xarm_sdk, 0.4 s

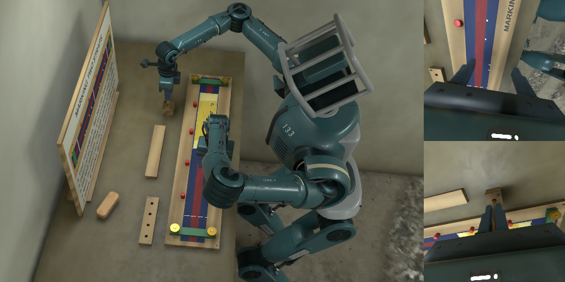R 491 -291 895, 0 0 -100, -8 -100 0, 8. L 325 32 911, 0 0 -100, -99 16 0, 76. Base. Camera 398 1006 2262, -4 -62 -78, -100 0 5
right.set_servo_cartesian([491.4, -290.8, 895.0, 180.0, 0.1, -4.5])
right.set_gripper_position(64)
left.set_servo_cartesian([325.0, 32.3, 910.7, -180.0, 0.0, -99.0])
left.set_gripper_position(587)
base.move(0.0, 0.0, 0.0)

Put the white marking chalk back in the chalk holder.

right.set_servo_cartesian([491.6, -290.7, 864.2, 179.9, 0.1, -4.5])
right.set_gripper_position(2)
left.set_servo_cartesian([325.0, 32.3, 910.8, -180.0, 0.0, -99.0])
base.move(-0.1, 0.0, 0.0)
